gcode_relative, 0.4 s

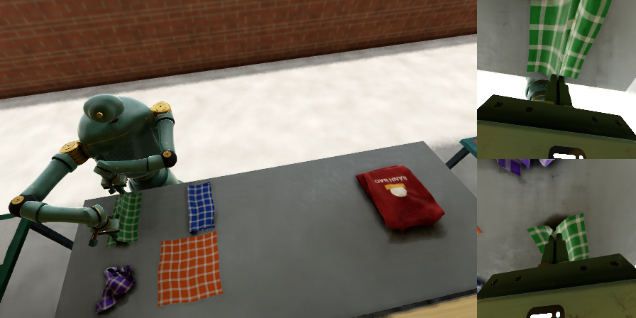R 516 -269 882, -1 -4 -100, -48 -88 4, 2. L 301 -158 886, -1 -4 -100, -48 -88 4, 2. Base. Camera 1221 -3 1955, -52 35 -78, 60 80 -4

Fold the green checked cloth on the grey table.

T1 G91 G1 X0.9 Y1.4 Z39.3 A-1.4 B0.8 C0.0 S0.0
T2 G91 G1 X1.1 Y1.8 Z39.4 A-1.2 B0.7 C0.0 S0.8
